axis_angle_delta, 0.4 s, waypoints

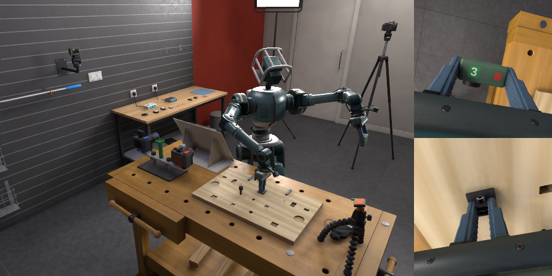R 574 -250 47, -1 -1 -100, 61 -79 0, 16. L 620 304 318, 32 24 -91, 60 -80 0, 62. Base. Camera 1859 -865 969, -89 21 -40, 24 97 -1

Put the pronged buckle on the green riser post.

right position: -1.5 -7.3 12.4; rotation: 0.01 0.00 1.00 12.9; gripper: 0.0
left position: 0.0 0.0 0.0; gripper: 5.2
base: 0.0 0.0 0.0
